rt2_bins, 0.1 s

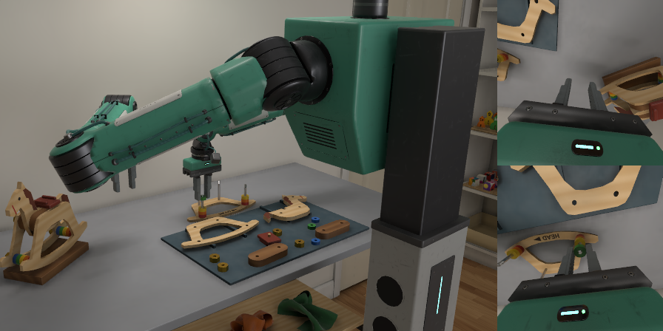R 584 65 79, 0 1 -100, 0 100 1, 24. L 561 334 176, 0 -1 -100, 1 100 -1, 34. Base. Camera -684 951 673, 73 -61 -31, -64 -77 2

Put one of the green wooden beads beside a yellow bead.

0 128 128 128 128 128 128 222 128 128 128 128 128 128 176 128 128 128
